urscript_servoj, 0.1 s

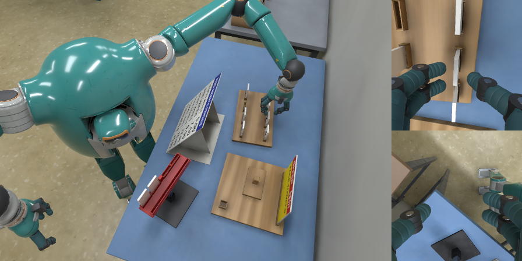R joints 114 92 -89 126 -68 86 58, 344 -278 244, -2 1 -100, -100 4 2, 60, tips 0 -39 145, 12 38 147, -12 38 147. L joints 69 113 -85 97 -69 68 42, 307 581 109, -5 -4 -100, 69 72 -7, 24, tips 0 21 146, 12 -20 146, -12 -20 146. Torso joints 477. Base. Camera 677 -16 959, -45 28 -85, 53 85 0
servoj([1.9818, 1.6069, -1.5475, 2.2070, -1.1793, 1.5004, 1.0166]) # right
rq_move(133) # right
set_thumb([0.000, -0.039, 0.145]) # right
set_index([0.012, 0.038, 0.147]) # right
set_middle([-0.012, 0.038, 0.147]) # right
servoj([1.2094, 1.9711, -1.4770, 1.6961, -1.2021, 1.1903, 0.7300]) # left
rq_move(207) # left
set_thumb([0.000, 0.021, 0.146]) # left
set_index([0.012, -0.020, 0.146]) # left
set_middle([-0.012, -0.020, 0.146]) # left
set_torso([0.477])
set_base([0.000, 0.000, 0.0000])

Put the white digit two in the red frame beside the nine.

servoj([1.9817, 1.6060, -1.5475, 2.2065, -1.1793, 1.5005, 1.0168]) # right
rq_move(132) # right
set_thumb([0.000, -0.040, 0.145]) # right
servoj([1.1909, 1.9624, -1.4893, 1.7068, -1.2137, 1.1469, 0.7400]) # left
rq_move(225) # left
set_thumb([0.000, 0.015, 0.146]) # left
set_index([0.012, -0.016, 0.146]) # left
set_middle([-0.012, -0.016, 0.146]) # left
